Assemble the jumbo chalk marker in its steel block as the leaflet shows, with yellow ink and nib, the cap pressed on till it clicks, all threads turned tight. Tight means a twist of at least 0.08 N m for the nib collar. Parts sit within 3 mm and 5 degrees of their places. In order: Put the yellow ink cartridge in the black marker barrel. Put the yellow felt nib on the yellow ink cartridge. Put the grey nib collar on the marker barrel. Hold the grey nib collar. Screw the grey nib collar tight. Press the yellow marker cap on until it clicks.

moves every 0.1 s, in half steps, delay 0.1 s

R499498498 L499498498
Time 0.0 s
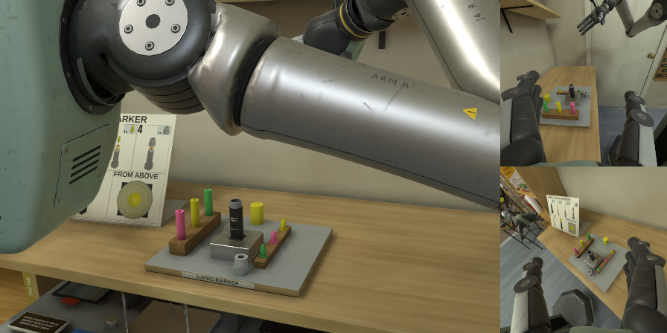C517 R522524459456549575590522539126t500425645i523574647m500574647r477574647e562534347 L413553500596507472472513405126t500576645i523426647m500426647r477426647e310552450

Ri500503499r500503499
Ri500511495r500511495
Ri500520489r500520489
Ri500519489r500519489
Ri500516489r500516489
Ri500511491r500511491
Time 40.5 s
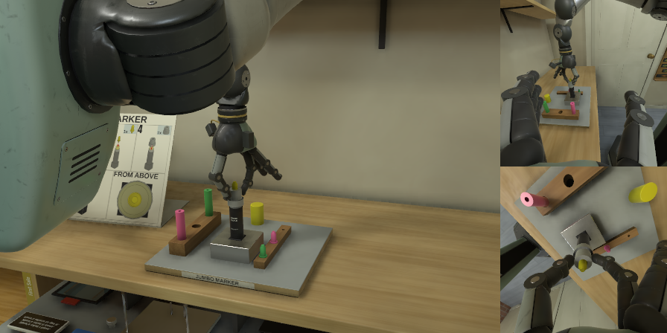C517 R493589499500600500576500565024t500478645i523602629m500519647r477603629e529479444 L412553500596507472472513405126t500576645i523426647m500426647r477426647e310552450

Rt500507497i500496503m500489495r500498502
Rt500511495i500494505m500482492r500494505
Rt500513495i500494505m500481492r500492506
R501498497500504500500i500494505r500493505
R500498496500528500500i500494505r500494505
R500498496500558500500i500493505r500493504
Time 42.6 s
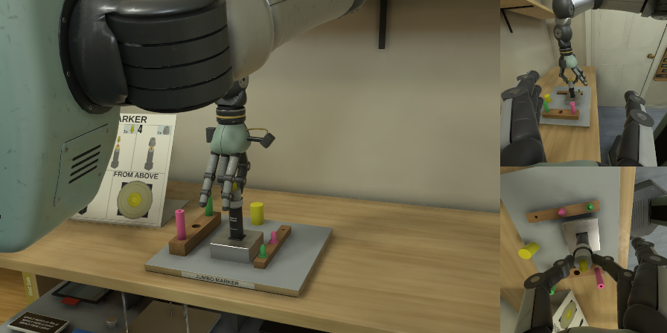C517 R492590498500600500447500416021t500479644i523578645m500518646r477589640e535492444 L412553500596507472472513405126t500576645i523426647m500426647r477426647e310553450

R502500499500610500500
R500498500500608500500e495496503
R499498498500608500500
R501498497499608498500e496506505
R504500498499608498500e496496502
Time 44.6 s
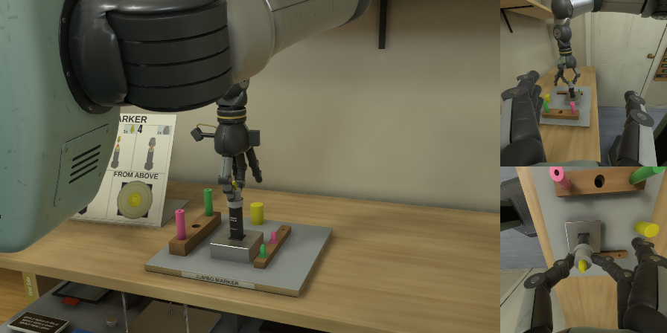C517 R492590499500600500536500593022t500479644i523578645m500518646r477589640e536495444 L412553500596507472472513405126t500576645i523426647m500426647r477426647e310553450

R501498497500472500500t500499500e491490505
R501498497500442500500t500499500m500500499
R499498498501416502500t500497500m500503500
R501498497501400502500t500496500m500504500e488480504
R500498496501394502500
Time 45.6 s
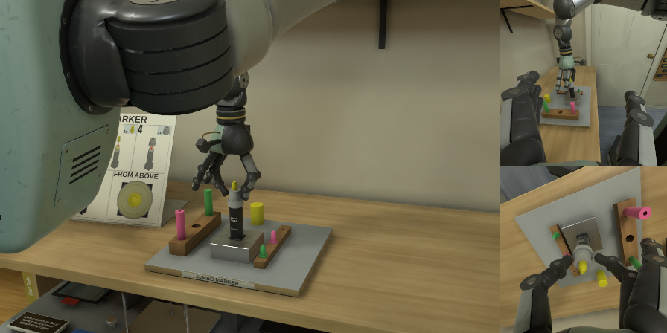C517 R492590499500600500413500549034t500473645i523591638m500524646r477594636e532486444 L412553500596507472472513405126t500576645i523426647m500426647r477426647e310553450

R502498495500394500500r500506495e491492505
R501498497501392502500i500504496
R503500496501394502500r500503498e499506503
R503500496500394500500i500501499
R503500496500392500500i500502498e497506504
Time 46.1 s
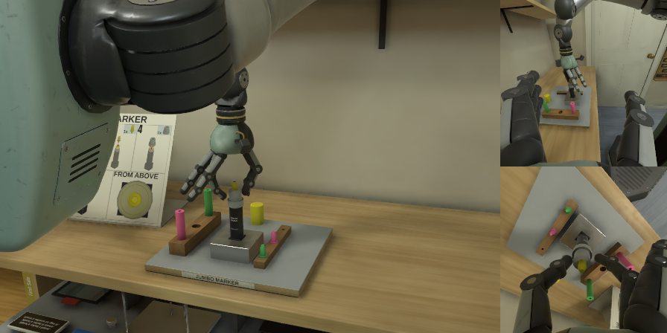C517 R492590498500600500412500453034t500473645i523600632m500525646r477602630e531483444 L412553500596507472472513405126t500576645i523426647m500426647r477426647e310552450

R501496497501392502500r500501499
R503498496501394502500i500504496e501506502
R504498498500392500500i500504496
R504500498500392500500e497506504
R502498499501394502500
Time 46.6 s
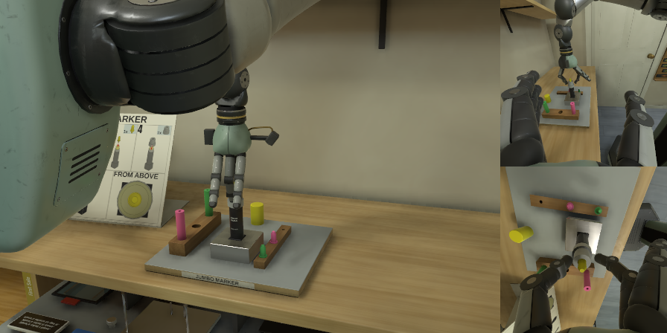C517 R492590498500600500495500400034t500473645i523599632m500525646r477601630e531483444 L412553500596507472472513405126t500576645i523426647m500426647r477426647e310552450

R503500496501392502500e499506503
R501498497500392500500
R501498497500394500500e497506504
R502498499501394502500
R502500499501392502500e501506502
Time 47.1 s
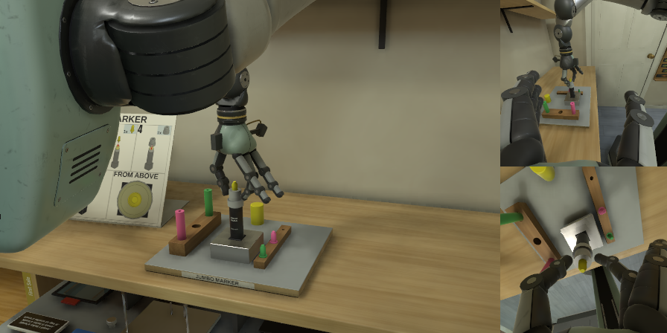C517 R492590498500600500582500442034t500473645i523599632m500525646r477601630e531483444 L412553500596507472472513405126t500576645i523426647m500426647r477426647e310553450

R502498499501392502500
R501498497500392500500
R501498497500396500500
R499498498500414500500
R502498499500440500500
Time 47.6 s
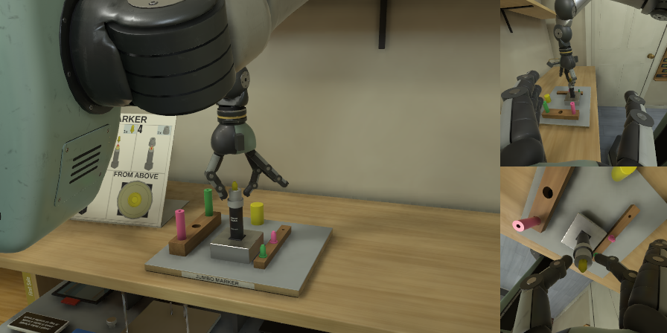C517 R492590499500600500592500539034t500473645i523599632m500525646r477601630e529480444 L412553500596507472472513405126t500576645i523426647m500426647r477426647e310553450

R502498499501468502500
hold
hold
hold
Rt500501500m500499500r500501499
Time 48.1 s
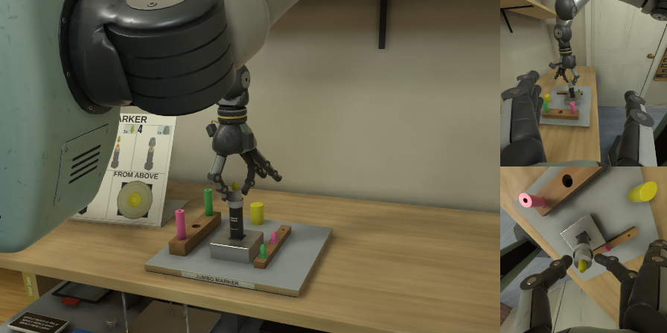C517 R493590499500600500577500563034t500473645i523599632m500525646r477601630e528479444 L412553500596507472472513405126t500576645i523426647m500426647r477426647e310553450

Rt500504500m500496500
hold
Rt500504500m500496500
Rt500504500m500496500
Rt500504500m500496500
Rt500499500m500500501
R501498497t500504499i500503497m500493498r500501499
Rt500509497i500499500m500485494r500498502
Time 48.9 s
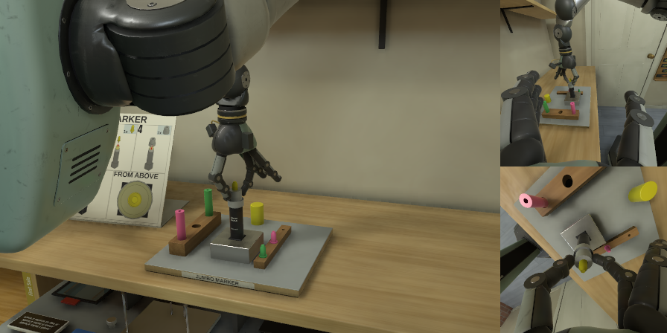C517 R492590499500600500577500563025t500478645i523599632m500520647r477601631e528479444 L412553500596507472472513405126t500576645i523426647m500426647r477426647e310553450

Rt500513496i500496503m500481492r500495504
R501498497500504500500i500495504m500483493r500493506
R501498497500528500500t500513495i500496503m500482493r500493505
R503498496500558500500r500493505
R502498495499584498500i500498501r500494504
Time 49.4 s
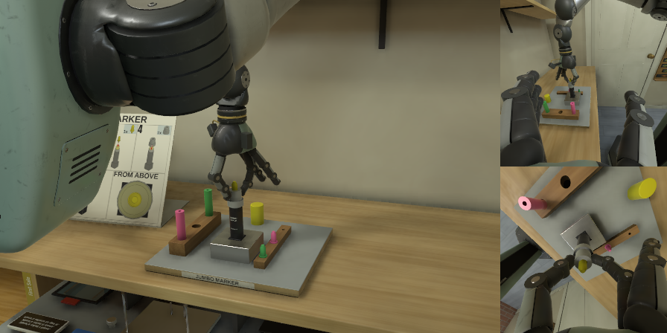C517 R492590499500600500583500556021t500479645i523591638m500518646r477594637e529479444 L412553500596507472472513405126t500576645i523426647m500426647r477426647e310553450

R503498496499600498500t500512496r500494504
R501500497500606500500i500498501
R500500496502608499500i500496502r500497502
R502498495501608497500i500495503
R499498494500608500500
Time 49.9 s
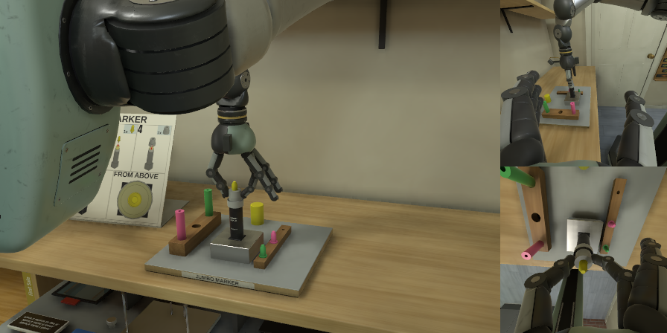C517 R493590499500600500595500469021t500479644i523588641m500518646r477586642e533486444 L412553500596507472472513405126t500576645i523426647m500426647r477426647e310553450

R498498496500608500500i500496502e505520502
R500500496499606498500
R498500496499606498500
R500500496500608500500i500497501e501508502
R501500497502608499500
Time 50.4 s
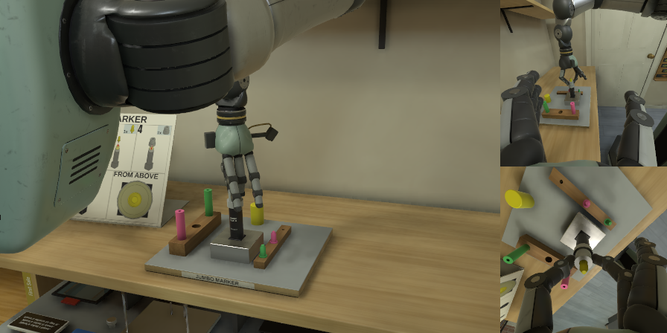C517 R492590498500600500524500403021t500480644i523582644m500518646r477585642e535492444 L412553500596507472472513405126t500576645i523426647m500426647r477426647e310553450

R501498497499608498500e496504505
R499498498499610498500i500498501e493494504
R499500498500608500500
R499500498500608500500e496504505
R501498497500606500500e492500506
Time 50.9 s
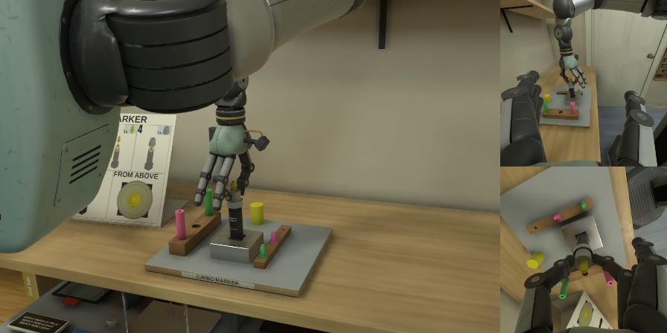C517 R492590498500600500430500429021t500480644i523578645m500518646r477585642e535493444 L412553500596507472472513405126t500576645i523426647m500426647r477426647e310553450

R499498498500606500500e494504505
R499500498500608500500e495498503
R500500500500608500500
R502498499499606498500e492502506
R502500499499608498500e494502505
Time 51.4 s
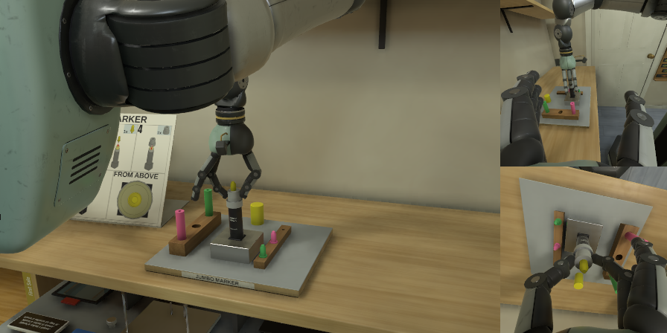C517 R492590499500600500402500522021t500480644i523578645m500518646r477585642e535493444 L412553500596507472472513405126t500576645i523426647m500426647r477426647e310553450

R502500499502608499500e497506504
R503500496500608500500e498500501
R501498497500608500500
R502498499500608500500e496498502
R504500498502604499500
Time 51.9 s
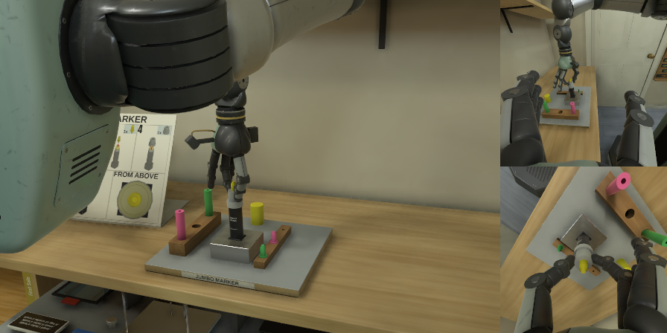C517 R492590499500600500468500595021t500479644i523578645m500518646r477585642e535493444 L412553500596507472472513405126t500576645i523426647m500426647r477426647e310553450

R501498497502584499500e499506503
R502500495500562500500
R501498497500532500500
R501498497500510500500
hold
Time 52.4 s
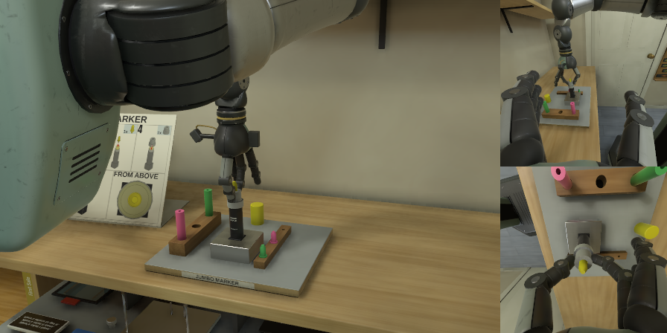C517 R492590499500600500534500594021t500479644i523578645m500518646r477585642e535494444 L412553500596507472472513405126t500576645i523426647m500426647r477426647e310552450

hold
Rt500506498m500490497
Rt500499500m500499500
R501498497500502500500m500501500
R501498497500496500500
R501500497500470500500t500499500m500501500
R501500497500442500500
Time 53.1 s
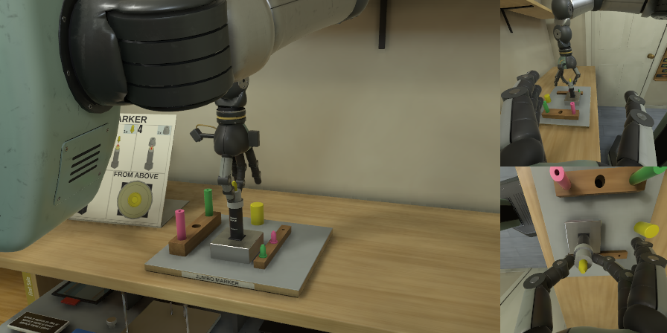C517 R492590499500600500534500594025t500478645i523578645m500520647r477585642e535494444 L412553500596507472472513405126t500576645i523426647m500426647r477426647e310552450

R501498497501416502500t500496500m500504500e490482503
R501498497501400502500m500503500
R500498496500394500500
R500498496500392500500t500499500i500508496m500502500r500506496e486476503
R501498497501392502500i500514492r500509494
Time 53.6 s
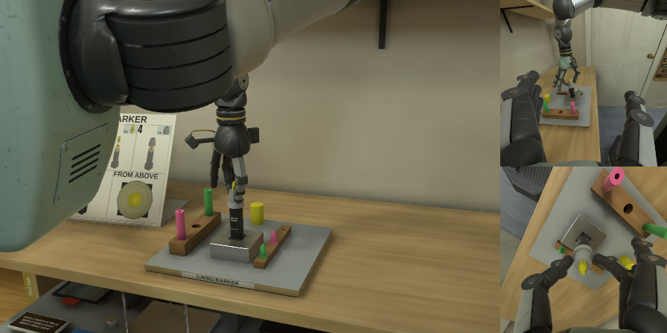C517 R492590499500600500457500590031t500474645i523578645m500523647r477585642e534490444 L412553500596507472472513405126t500576645i523426647m500426647r477426647e310552450

R501498497500394500500i500517490r500509494
R500498496500394500500t500499500i500513491r500508494e482478505
R500498496498394501500i500511492r500506495e490490503
R503498496499392503500i500507494
R503500496501392502500i500505496r500504497e501506502
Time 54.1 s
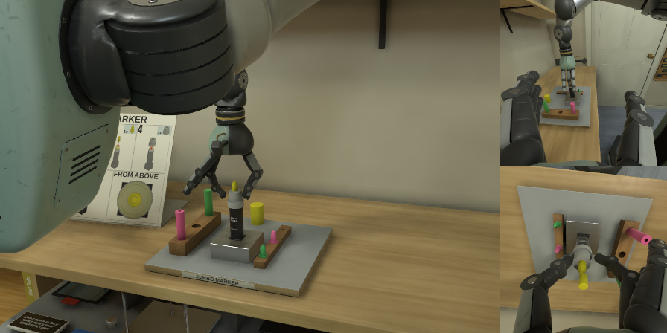C517 R492590498500600500401500511033t500474645i523597634m500525647r477596635e531484444 L412553500596507472472513405126t500576645i523426647m500426647r477426647e310553450

R503498496501392502500
R503500496500392500500i500503497r500504497e499506503
R501498497500392500500i500502498r500504496
R503500496500392500500e497504504
R504496498501392502500i500503498r500503497
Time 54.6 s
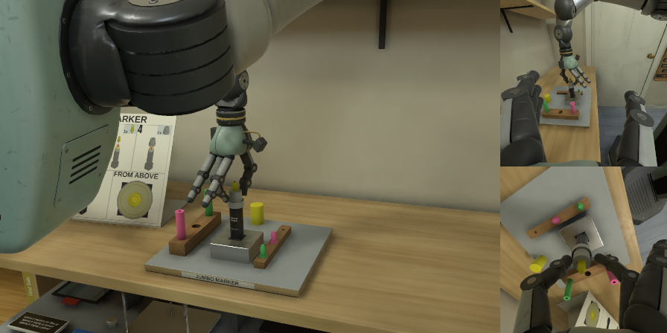C517 R492590498500600499439499421034t500473645i523601631m500525647r477600632e531484444 L412553500596507472472513405126t500576645i523426647m500426647r477426647e310553450

R503498496501392502500e500500500
R501498497501392502500i500501499e499504503
R501500497500392500500e501506502
R504500498500394500500
R504500498501394502500r500504496e497506504
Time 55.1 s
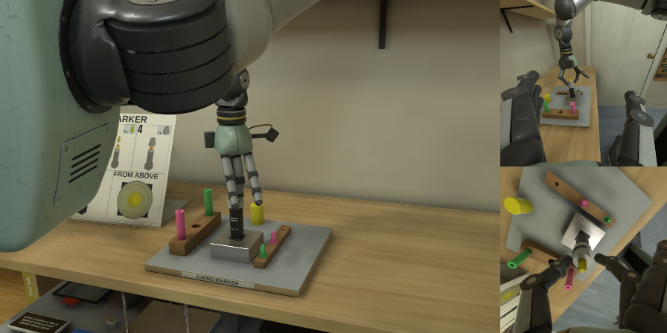C517 R492590498500600500535500406034t500473645i523603629m500525647r477599632e531484444 L412553500596507472472513405126t500576645i523426647m500426647r477426647e310552450

R502496499501392502500e501506502
R501498497501392502500e499506503
R502498499500394500500e496504505
R502500499500394500500e497504504
R500498500501392502500e498500501
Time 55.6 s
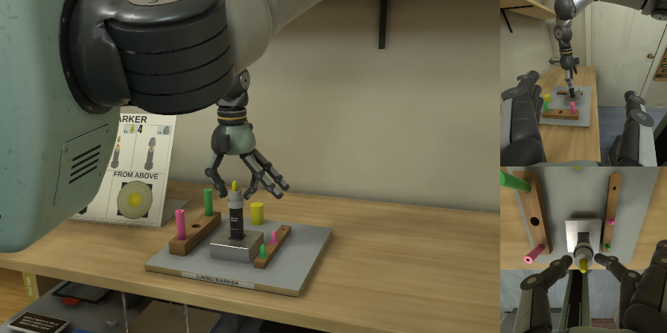C517 R493590498500600500598500480034t500473645i523602629m500525647r477600632e531484444 L412553500596507472472513405126t500576645i523426647m500426647r477426647e310553450

R501498497501396502500
R501498497500416500500
R499498498500440500500
R501498497500468500500
hold
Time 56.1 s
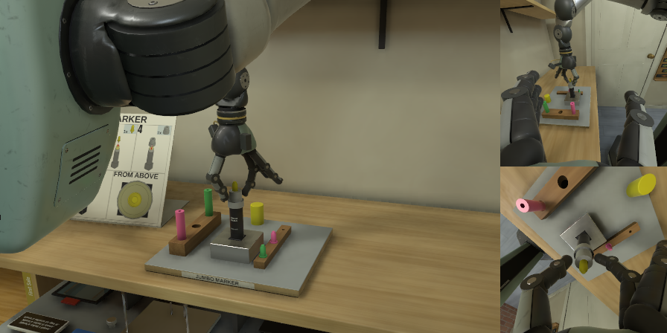C517 R492590499500600500580500561034t500473645i523602629m500525647r477600632e530481444 L412553500596507472472513405126t500576645i523426647m500426647r477426647e310553450

hold
Rt500501500m500498500r500503497
Rt500505500m500495500
hold
Rt500505500m500495500
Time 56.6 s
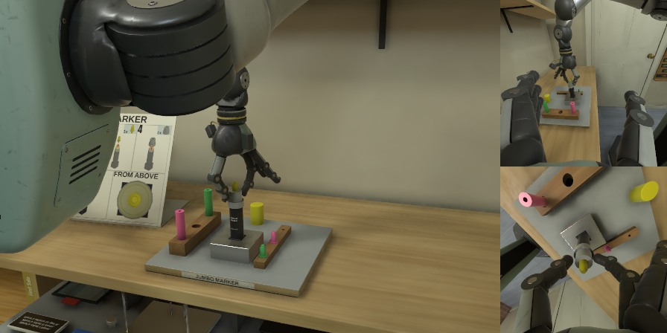C517 R492590499500600500577500564029t500475645i523602629m500522647r477599632e530481444 L412553500596507472472513405126t500576645i523426647m500426647r477426647e310553450

Rt500505500m500495500
Rt500502500m500499500
Rt500507497i500498502m500487495r500502498
Rt500515494i500495504m500474488r500499500
R501498497500504500500t500522490i500494505m500466482r500497503
R501498497500528500500i500494505r500495503
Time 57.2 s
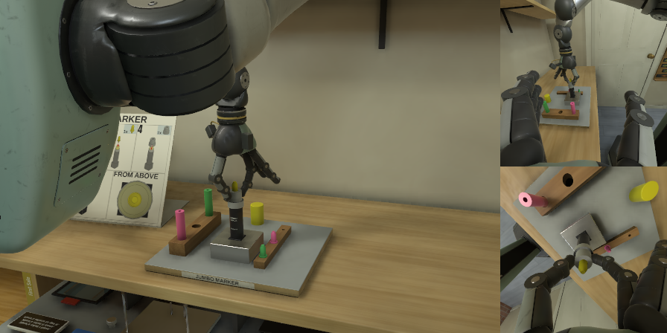C517 R492590499500600500577500564021t500479644i523601631m500518646r477597634e530481444 L412553500596507472472513405126t500576645i523426647m500426647r477426647e310553450

R501498497500556500500t500522490i500494505r500496503
R501498497500574500500i500494505r500495504
R501498497500584500500i500494504r500493504
R501500497500590500500r500497502
R501500497502588499500i500497502
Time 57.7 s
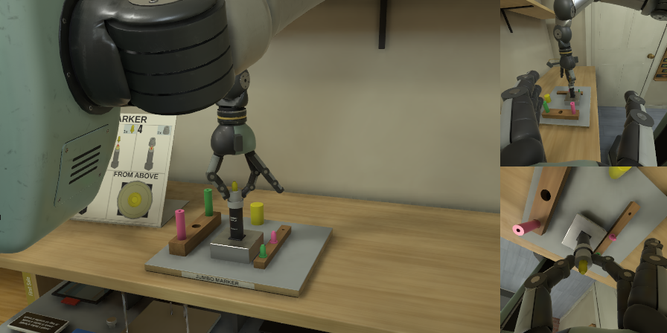C517 R493590499500600499599500515020t500480644i523591639m500517646r477589640e532485444 L412553500596507472472513405126t500576645i523426647m500426647r477426647e310553450

R500498496502588499500i500495503
R500498496500590500500
R501498497500590500500e502516504
R501498497500590500500
R500498496499590498500i500498501
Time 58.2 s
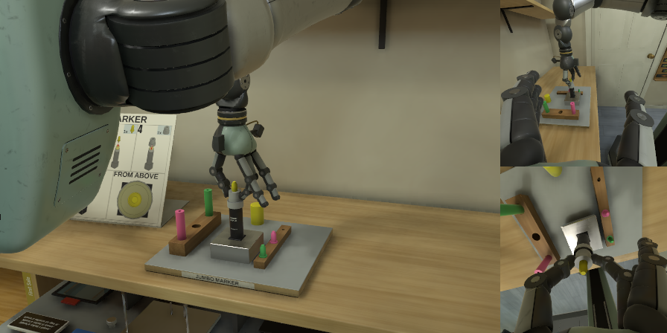C517 R493590499500600500577500436020t500480644i523585642m500518646r477586642e535490444 L412553500596507472472513405126t500576645i523426647m500426647r477426647e310553450

R500500496499586498500e501512502
R501500497500580500500e495496503
R501498497500572500500t500521491i500498501
R501498497500560500500
R501498497500548500500
